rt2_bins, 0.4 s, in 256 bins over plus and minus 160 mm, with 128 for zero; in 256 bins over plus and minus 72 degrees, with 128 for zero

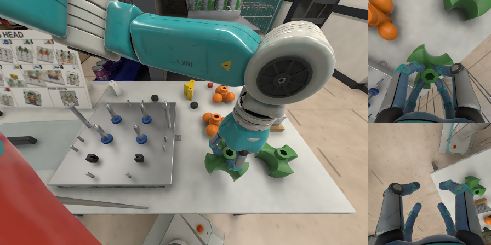R 381 -340 1014, -1 1 -100, 62 79 0, 54, tips 0 -34 123, 33 0 123, 0 34 123, -34 0 123. L 314 11 936, -1 -1 -100, 39 -92 0, 26, tips 0 20 121, 21 0 122, 0 -20 122, -22 0 122. Base. Head 30 50. Camera 143 38 1212, 56 32 -77, 50 -87 0

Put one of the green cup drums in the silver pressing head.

0 128 128 128 128 128 128 146 128 128 128 128 128 128 128 128 128 128 128 128 162 172 155 128 128 131 232 128 128 128 128 128 128 128 128 128 128 128 128 128 128 128 128 128
